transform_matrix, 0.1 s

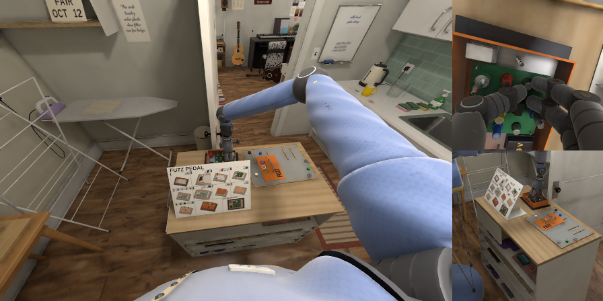R 803 -109 50, -18 -1 -98, -98 -6 18, 2, tips 0 -13 177, 15 14 178, -15 9 177. Base. Camera 140 -13 866, 68 -9 -73, -13 -99 0
matrix: 0.059 -0.983 -0.177 0.803 -0.998 -0.059 -0.008 -0.109 -0.002 0.177 -0.984 0.050; gripper: 0.002; thumb: 0.000 -0.013 0.177; index: 0.015 0.014 0.178; middle: -0.015 0.009 0.177
base: 0.000 0.000 0.000

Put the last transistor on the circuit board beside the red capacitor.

matrix: 0.060 -0.983 -0.175 0.800 -0.998 -0.059 -0.011 -0.110 0.001 0.176 -0.984 0.051; gripper: 0.007; thumb: 0.000 -0.016 0.176; index: 0.015 0.017 0.178; middle: -0.015 0.013 0.177
base: 0.000 0.000 0.001
